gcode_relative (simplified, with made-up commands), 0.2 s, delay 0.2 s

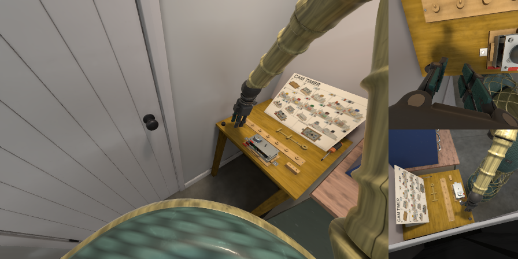R 740 -140 889, 8 4 -100, -94 -33 -9, 35. Camera 130 14 1413, 69 12 -72, 17 -98 0

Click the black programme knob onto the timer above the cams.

G91 G1 X18.0 Y22.8 Z-12.2 A0.0 B-1.1 C7.1 S35.5
